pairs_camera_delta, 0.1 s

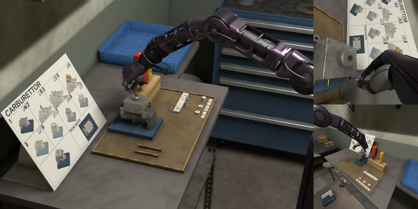R -97 -60 1905, -19 61 77, -87 25 -42, 0, tips 13 31 104, 14 49 105, 6 37 60, -8 34 53, -18 33 48. Base. Camera 2002, 1 -85 -53

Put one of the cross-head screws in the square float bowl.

position x=-4 y=+15 z=+6 rotation rx=+0.1 ry=-0.8 rz=-0.1 thumb thumb_x=+0 thumb_y=+3 thumb_z=-1 index index_x=+0 index_y=-3 index_z=-1 middle middle_x=+0 middle_y=+0 middle_z=+0 ring ring_x=+0 ring_y=+0 ring_z=+0 little little_x=+0 little_y=+0 little_z=+0 | base forward=+0 left=+0 turn_left=+0.0
